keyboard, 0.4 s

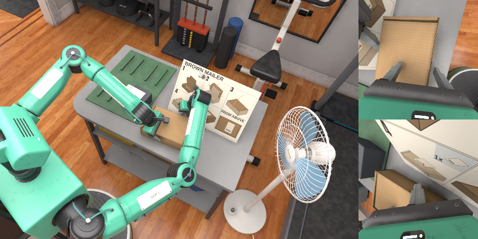R 93 1132 788, -40 90 17, 91 37 16, 0. L -6 1122 673, 42 90 11, -38 28 -88, 86. Base. Camera 1192, 6 83 55, 100 -7 0

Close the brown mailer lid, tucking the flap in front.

R> d1 r4 w1 L> a2 r12 s1 e1 x1
